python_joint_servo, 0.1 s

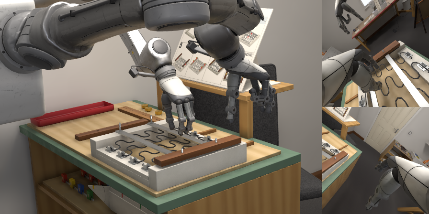R joints 54 103 -60 122 -108 48 -133, 505 -395 235, 0 0 -100, 100 -1 0, 104, tips 9 -10 133, 26 112 135, 7 113 135, -11 43 72. L joints 102 31 -126 101 -2 7 93, 523 -92 124, 1 -2 -100, 1 100 -2, 42, tips 14 -21 134, 26 -80 135, 7 -79 135, -11 -43 71. Torso joints 750. Base. Camera -353 -1279 592, 55 79 -26, 81 -58 -5
right.servo_j([0.946, 1.794, -1.042, 2.121, -1.878, 0.838, -2.326])
right.gripper.move(0.104)
right.move_thumb(0.009, -0.010, 0.133)
right.move_index(0.026, 0.112, 0.135)
right.move_middle(0.007, 0.113, 0.135)
right.move_ring(-0.011, 0.043, 0.072)
left.servo_j([1.782, 0.535, -2.193, 1.757, -0.036, 0.119, 1.623])
left.gripper.move(0.042)
left.move_thumb(0.014, -0.021, 0.134)
left.move_index(0.026, -0.080, 0.135)
left.move_middle(0.007, -0.079, 0.135)
left.move_ring(-0.011, -0.043, 0.071)
torso.move(0.750)
base.move(0.000, 0.000, 0.000)

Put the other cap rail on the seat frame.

left.servo_j([1.749, 0.653, -2.216, 1.810, -0.077, 0.148, 1.566])
